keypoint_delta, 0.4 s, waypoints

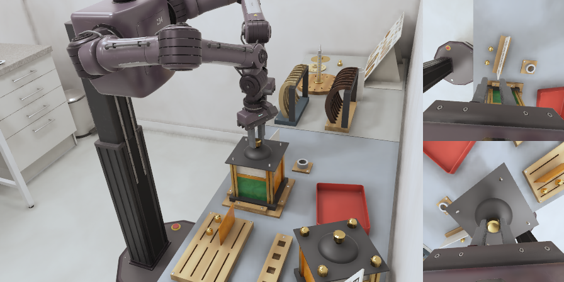R 73 670 1047, 0 100 0, -81 0 -58, 26. L 103 665 1253, 0 100 0, 91 0 -42, 24. Base. Camera 882, -6 53 85, 99 11 0

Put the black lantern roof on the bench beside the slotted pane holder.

R501489500479500485520500515 L500500500 B500500500
